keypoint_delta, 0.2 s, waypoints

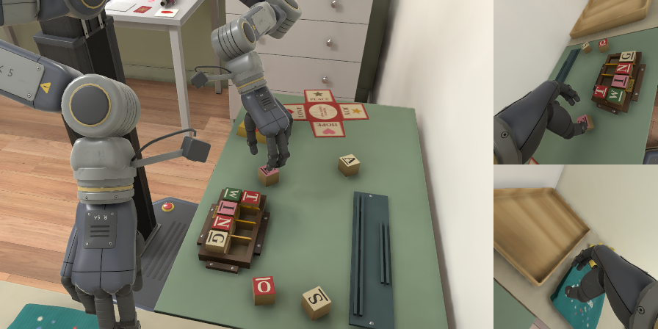R -143 455 278, 0 100 0, 2 0 -100, 42, tips 15 18 125, 23 76 126, 6 75 125, -10 40 66, -21 39 59. L 31 540 665, 0 100 0, -61 0 79, 44, tips 15 -17 124, 24 -76 125, 6 -76 125, -10 -40 66, -21 -39 59. Base. Camera 626, 0 65 76, 100 1 0

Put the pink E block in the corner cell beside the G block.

R500500500500500495500500504t500500500m500500500r500500500l500500500 L511511518502499507497499493t500500500i500500500m500500500r499499500l501500500 B500500500
